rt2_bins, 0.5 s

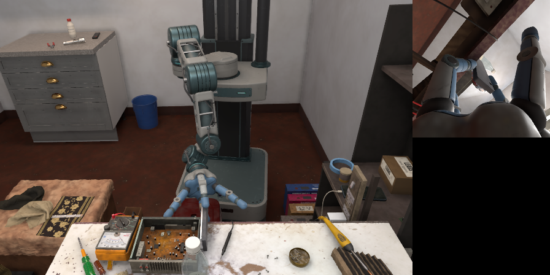R 728 41 21, 95 31 0, 0 0 100, 36, tips 0 -27 156, 107 0 151, 0 28 157, -106 0 152. Camera 1348 179 652, -83 -17 -52, -17 98 -4

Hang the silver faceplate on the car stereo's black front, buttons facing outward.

0 126 137 147 93 123 128 221 128 128 128 125 128 129 128 128 128 128 128 128
